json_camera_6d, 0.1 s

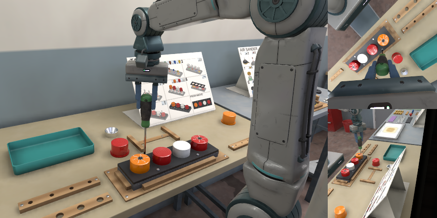R -51 -13 720, -6 91 40, -100 -6 -1, 31. Base. Camera 1351, 6 -92 -40
{"arm": {"position": [-0.051, -0.013, 0.720], "rotation": [-0.015, 0.404, -0.915, -0.998, -0.057, -0.009], "gripper": 0.031}, "base": [0.000, 0.000, 0.000]}

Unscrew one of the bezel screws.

{"arm": {"position": [-0.049, -0.016, 0.719], "rotation": [-0.404, 0.349, -0.846, -0.913, -0.207, 0.351], "gripper": 0.000}, "base": [0.000, 0.000, 0.000]}
